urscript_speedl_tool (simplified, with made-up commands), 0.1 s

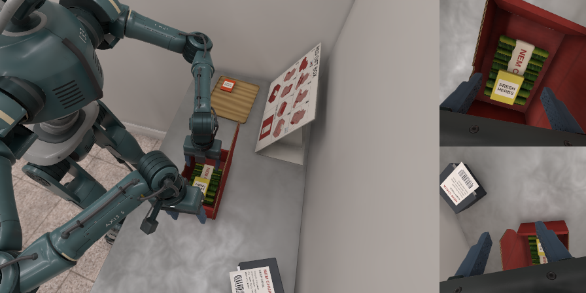R -45 661 247, 24 97 -6, -94 25 21, 64. L -18 793 478, 1 100 -1, 99 -1 -15, 85. Base. Camera 1658, 4 82 57, 100 -5 0

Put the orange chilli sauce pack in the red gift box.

right: speedl(in_tool([0.000, 0.000, 0.000, 0.00, 0.00, 0.00]), a=5)
right: rq_move(107)
left: speedl(in_tool([0.231, 0.032, -0.010, 0.00, -0.01, -0.46]), a=5)
left: rq_move(57)
set_base([0.000, 0.000, 0.00])
